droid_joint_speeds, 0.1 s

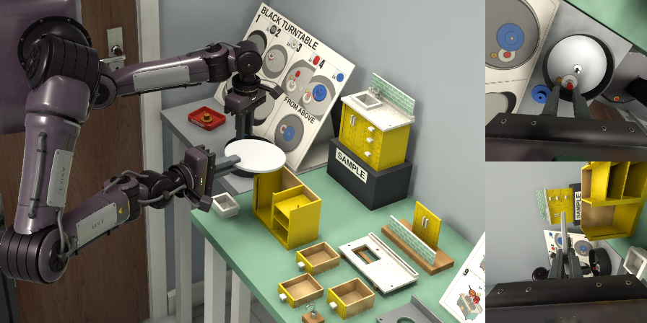R joints -26 36 -37 121 28 1 103, 427 -96 175, 93 34 -11, -10 -4 -99, 7. L joints 21 -3 -4 78 -8 -99 -44, 552 163 72, 0 -1 -100, -84 -54 0, 22. Torso joints 838. Base. Camera -81 -1435 1154, 30 77 -56, 94 -35 3

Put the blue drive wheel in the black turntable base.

[0.00, 0.00, 0.00, 0.00, 0.00, 0.00, 0.01, 1.00, 0.20, 0.14, 0.34, -0.31, -0.10, 0.12, -0.25, 0.65, 0.000, 0.000, 0.000, 0.00]
